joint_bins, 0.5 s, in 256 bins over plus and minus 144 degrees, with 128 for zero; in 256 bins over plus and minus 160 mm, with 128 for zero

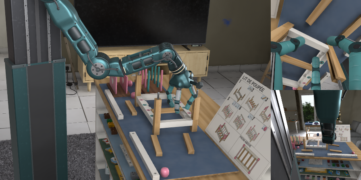R joints -58 25 86 9 -72 167, 336 435 143, 1 0 -100, -32 -95 0, 53, tips 0 -34 152, 30 17 152, -30 17 153. Torso joints 745. Base. Camera 1487 -546 795, -78 51 -36, 54 84 4

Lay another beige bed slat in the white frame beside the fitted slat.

134 131 108 128 145 129 91 128 128 128 128 128 128 128 128 128 128 128 128 128
